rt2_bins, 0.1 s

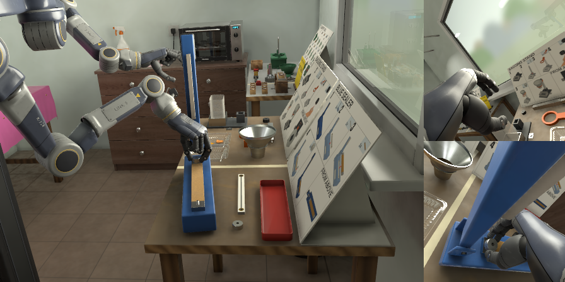R 496 55 83, 0 0 -100, 95 -32 0, 20, tips 14 29 125, 24 63 126, 6 65 125, -10 40 66, -21 39 60. L 452 380 272, 68 18 -71, -68 -18 -71, 48, tips 15 -15 124, 24 -78 125, 6 -79 125, -10 -40 66, -21 -39 59. Base. Camera 511 -1008 554, 3 93 -37, 100 -6 -7

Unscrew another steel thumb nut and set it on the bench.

0 128 128 128 128 128 166 246 128 130 127 128 127 128 128 127 128 128 128 127 128 128 127 128 128 128 128 128 128 127 128 128 128 128 128 128 128 128 128 128 128 128 128 128 128 128 128 128
